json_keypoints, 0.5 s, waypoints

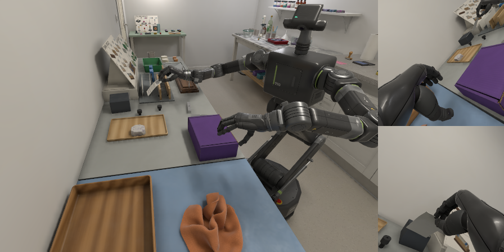R 623 -431 179, 83 -27 -48, 45 -17 88, 0, tips 15 41 124, 23 51 125, 6 52 124, -10 42 56, -22 41 51. L 632 189 165, 27 -35 -90, -54 72 -44, 69, tips 15 -4 124, 21 -89 125, 4 -89 125, -13 -89 122, -27 -91 109. Base. Camera 1078 614 590, -44 -71 -54, -85 52 1
{"right": {"points": [523.2, -398.9, 237.0, 618.7, -429.2, 170.2, 627.8, -432.7, 187.7], "thumb": [14.9, 40.5, 123.5], "index": [23.2, 50.6, 125.0], "middle": [6.1, 51.5, 124.2], "ring": [-10.4, 42.4, 55.8], "little": [-21.9, 41.3, 51.0]}, "left": {"points": [599.8, 231.8, 272.6, 607.7, 221.4, 145.3, 655.8, 157.5, 184.7], "thumb": [14.9, -4.4, 124.3], "index": [21.1, -88.5, 124.9], "middle": [4.0, -88.7, 125.0], "ring": [-12.8, -89.5, 121.6], "little": [-27.5, -90.5, 108.8]}, "base": [0.0, 0.0, 0.000]}

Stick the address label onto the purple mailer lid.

{"right": {"points": [434.9, -309.1, 225.7, 538.4, -342.9, 174.2, 544.7, -346.1, 192.9], "thumb": [16.0, 54.0, 118.4], "index": [20.9, 42.2, 121.9], "middle": [5.5, 44.9, 120.6], "ring": [-10.7, 42.6, 55.5], "little": [-21.2, 40.4, 51.7]}, "left": {"points": [599.9, 231.6, 272.4, 607.8, 221.4, 145.0, 656.0, 157.4, 184.4], "thumb": [14.8, -4.4, 124.3], "middle": [4.0, -88.0, 125.0], "ring": [-12.7, -88.9, 121.5], "little": [-27.4, -90.8, 108.9]}, "base": [0.1, 0.0, 0.000]}
